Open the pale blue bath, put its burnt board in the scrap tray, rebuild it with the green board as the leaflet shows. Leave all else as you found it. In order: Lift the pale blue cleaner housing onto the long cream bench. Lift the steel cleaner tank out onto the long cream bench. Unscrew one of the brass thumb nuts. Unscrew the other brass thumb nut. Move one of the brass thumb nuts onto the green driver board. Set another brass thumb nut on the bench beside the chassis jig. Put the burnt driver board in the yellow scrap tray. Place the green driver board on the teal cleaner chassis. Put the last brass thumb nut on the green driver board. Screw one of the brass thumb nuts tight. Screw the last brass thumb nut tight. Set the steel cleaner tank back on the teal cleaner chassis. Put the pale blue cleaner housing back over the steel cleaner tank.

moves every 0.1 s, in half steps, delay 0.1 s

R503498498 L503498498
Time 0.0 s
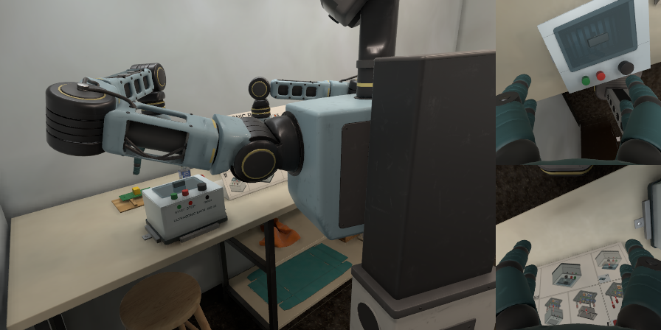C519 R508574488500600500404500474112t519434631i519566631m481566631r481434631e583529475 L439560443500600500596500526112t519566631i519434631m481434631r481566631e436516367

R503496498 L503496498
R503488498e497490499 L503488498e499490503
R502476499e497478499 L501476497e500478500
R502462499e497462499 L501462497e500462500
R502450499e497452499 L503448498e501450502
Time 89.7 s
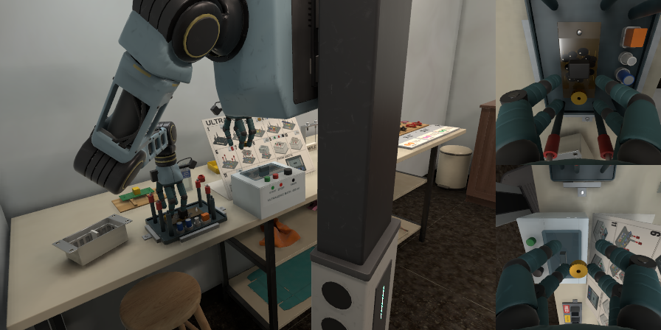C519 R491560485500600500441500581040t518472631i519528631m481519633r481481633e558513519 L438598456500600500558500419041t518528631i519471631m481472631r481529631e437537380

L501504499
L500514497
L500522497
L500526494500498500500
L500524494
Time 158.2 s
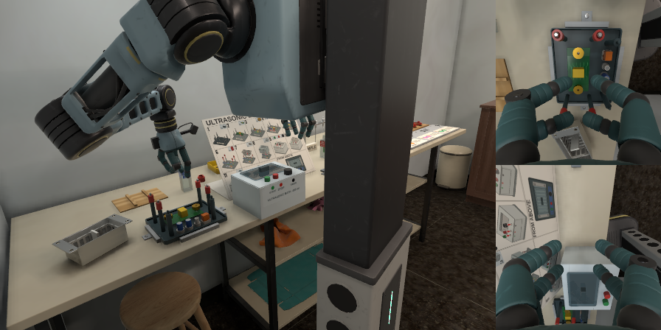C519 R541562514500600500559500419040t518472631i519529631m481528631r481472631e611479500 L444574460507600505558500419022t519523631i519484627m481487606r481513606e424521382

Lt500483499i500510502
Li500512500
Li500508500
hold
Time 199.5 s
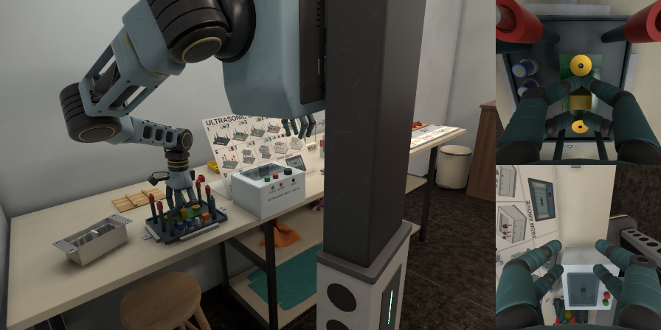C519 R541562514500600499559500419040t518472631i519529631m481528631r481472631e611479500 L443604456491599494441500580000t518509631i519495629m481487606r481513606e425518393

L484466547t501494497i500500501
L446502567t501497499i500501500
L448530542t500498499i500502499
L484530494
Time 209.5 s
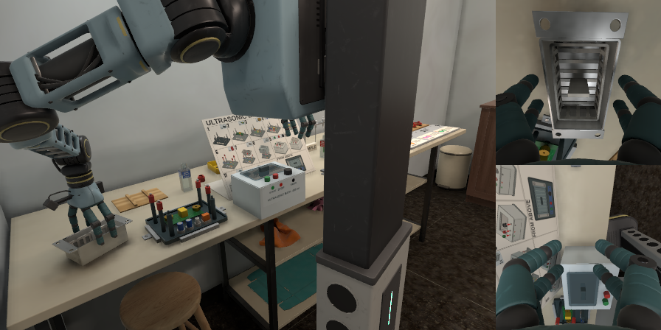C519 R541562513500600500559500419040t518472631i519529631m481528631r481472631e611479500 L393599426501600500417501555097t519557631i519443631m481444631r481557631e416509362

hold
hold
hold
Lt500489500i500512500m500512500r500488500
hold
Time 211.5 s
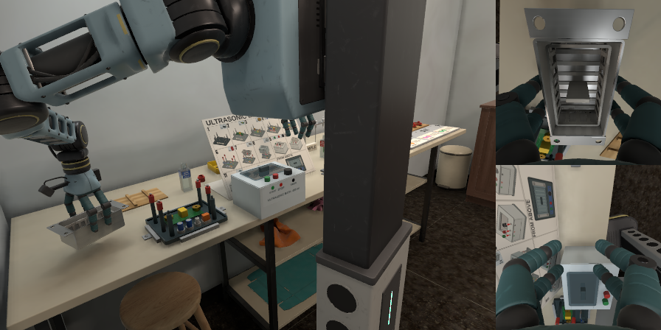C519 R541562513500600500559500419040t518472631i519529631m481528631r481472631e611479500 L393585426500600500417500555074t519545631i519455631m481455631r481545631e414503357

L501396499
L501418499
L501450499
hold
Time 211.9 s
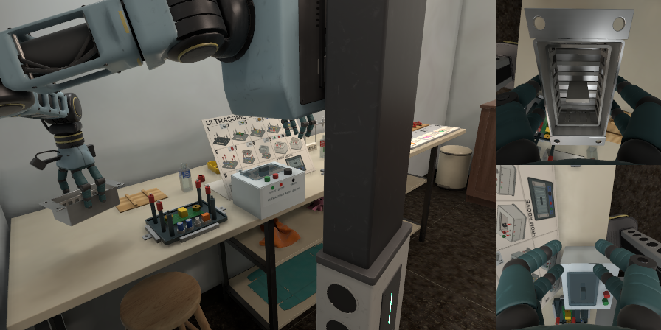C519 R541562513500600500559500419040t518472631i519529631m481528631r481472631e611479500 L393571426500600500417500555074t519545631i519455631m481455631r481545631e414499354

hold
hold
hold
L520496510500504500500e498496509
L541496524500508500500e496496516
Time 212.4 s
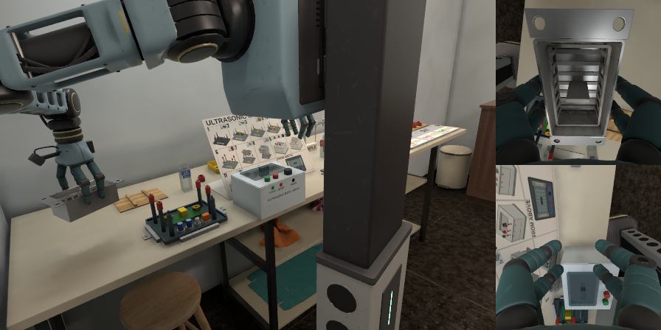C519 R541562513500600500559500419040t518472631i519529631m481528631r481472631e611479500 L393571426500600500417500555074t519545631i519455631m481455631r481545631e414498354

L567496540500514500500
L586498552500516500500
L599498561500518500500
L605498566500520500500
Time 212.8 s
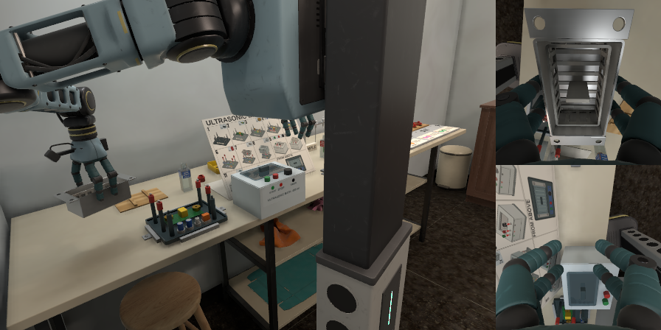C519 R541562513500600500559500419040t518472631i519529631m481528631r481472631e611479500 L401570431500600500420500560074t519545631i519455631m481455631r481545631e413498358

L606498568500520500500
L607498566500520500500
L607496566501520499500e504510575
L607496566501520499500
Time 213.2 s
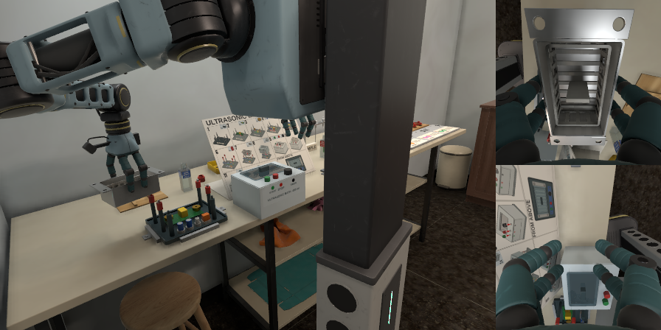C519 R541562513500600500559500419040t518472631i519529631m481528631r481472631e611479500 L418570442500600499427500569074t519545631i519455631m481455631r481545631e413501368

L606496565501522499500
L600498562503520500500
L587502553501518501500
L568504541501514499500
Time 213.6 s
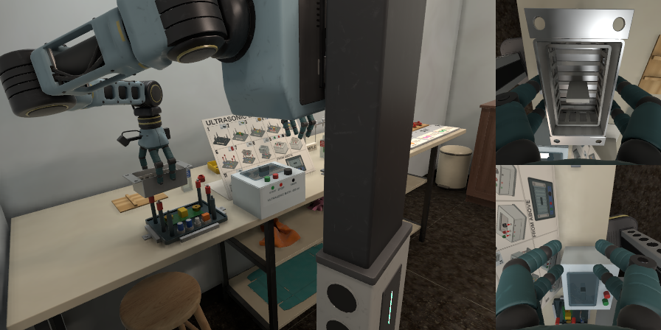C519 R541562514500600500559500419040t518472631i519529631m481528631r481472631e611479500 L437571455500600500437500577074t519545631i519455631m481455631r481545631e416504384

L543504524501508499500
hold
hold
hold
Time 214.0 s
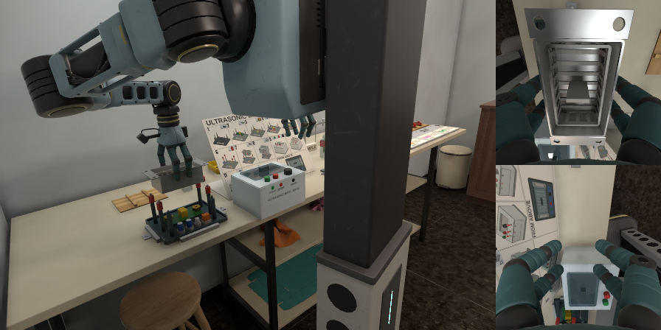C519 R541562514500600500559500419040t518472631i519529631m481528631r481472631e611479500 L444571459500600500440500580074t519545631i519455631m481455631r481545631e417505388

hold
hold
L501508499
L500522497
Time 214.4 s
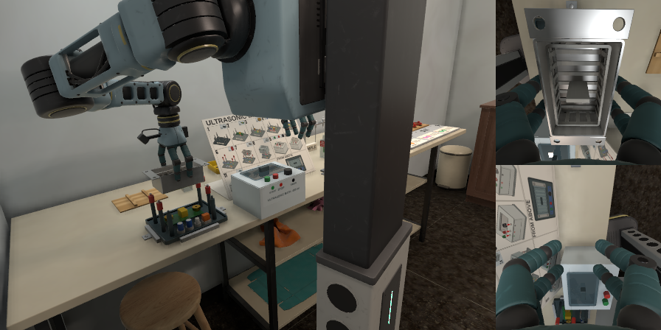C519 R541562514500600500559500419040t518472631i519529631m481528631r481472631e611479500 L444571459500600500440500580074t519545631i519455631m481455631r481545631e417505388

L500540497
L500554497
L500562497
L500564497
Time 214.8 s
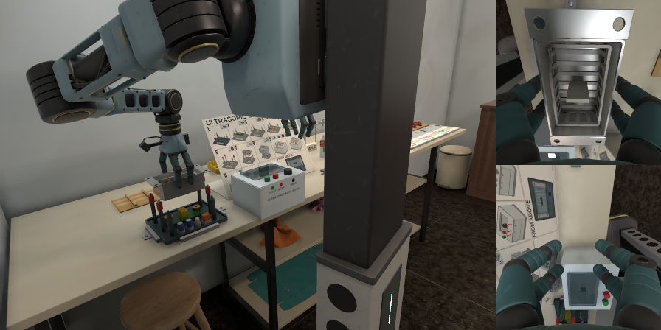C519 R541562514500600500559500419040t518472631i519529631m481528631r481472631e611479500 L444578459501600500440500580074t519545631i519455631m481455631r481545631e418507388

L500556497500500500500
L500544497
L500530497
L501520496
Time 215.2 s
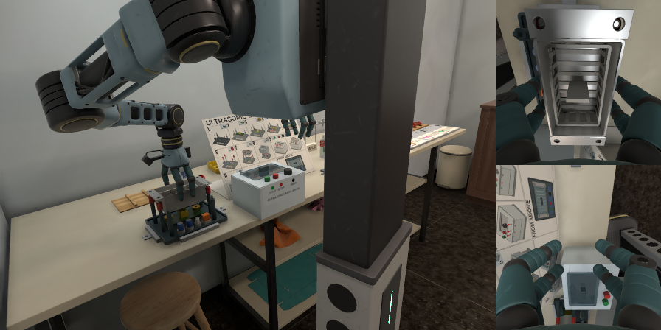C519 R541562514500600500559500419040t518472631i519529631m481528631r481472631e611479500 L444588459501600500441500580074t519545631i519455631m481455631r481545631e421512389

L501512496
hold
hold
hold
Lt500489500i500518499m500518499r500482499
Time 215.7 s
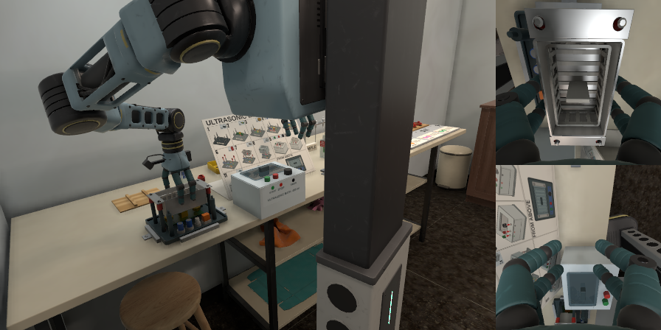C519 R541562514500600500559500419040t518472631i519529631m481528631r481472631e611479500 L444590459501600500440500580076t519546631i519454632m481454632r481546632e421513389

Lt500500501i500500501m500500501r500500501
Lt500502500i500498500m500498500r500502500
Lt500504500i500496500m500496500r500504500
Lt500510500i500490500m500490500r500510500
Lt500513499i500487499m500487499r500513499
Lt500509500i500491500m500491500r500509500
hold
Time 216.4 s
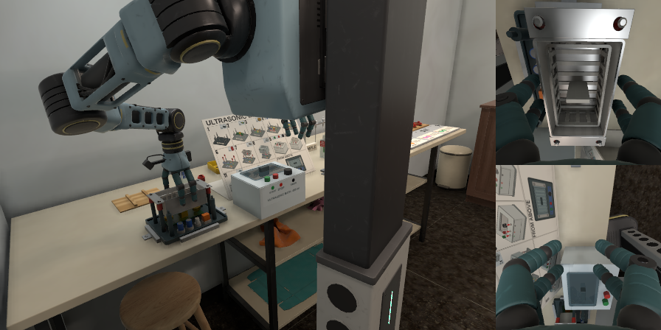C519 R541562514500600500559500419040t518472631i519529631m481528631r481472631e611479500 L444590459501600500440500580097t519557631i519444631m481444631r481556631e421513389

L500490497t500499500r500501500
L500474497t500499500
L499450499
L500428497
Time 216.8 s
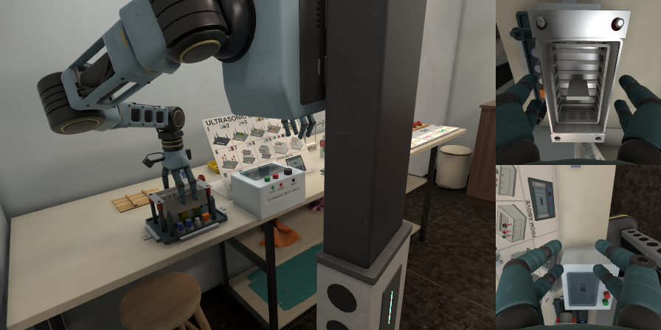C519 R541562514500600500559500419040t518472631i519529631m481528631r481472631e611479500 L444586459500600500440500580100t519558631i519441632m481441631r481558631e420511389

L500414497e483460498
L500408497
L500422497
L500450497
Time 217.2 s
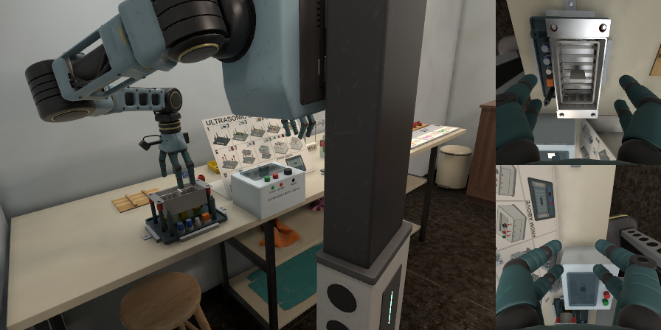C519 R541562514500600500559500419040t518472631i519529631m481528631r481472631e611479500 L444574459500600500440500580100t519558631i519441632m481441631r481558631e418507388

hold
hold
hold
hold
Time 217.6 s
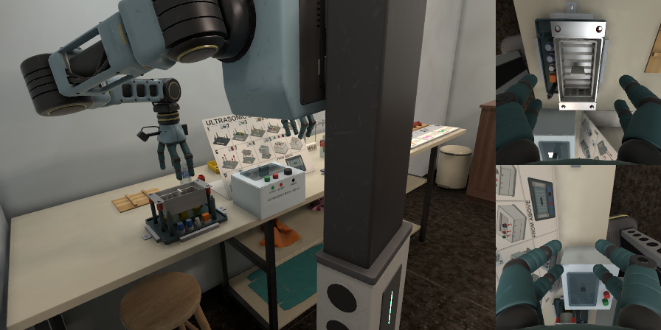C519 R541562514500600500559500419040t518472631i519529631m481528631r481472631e611479500 L444570459500600500440500580100t519558631i519441632m481441631r481558631e417504388

Rt500499500m500501500
Rt500494501i500505501m500506501r500495501
Rt500482503i500518503m500518503r500482503
Rt500471501i500530501m500530501r500470501
Rt500469499i500533499m500532499r500467499
Rt500478497i500524497m500524497
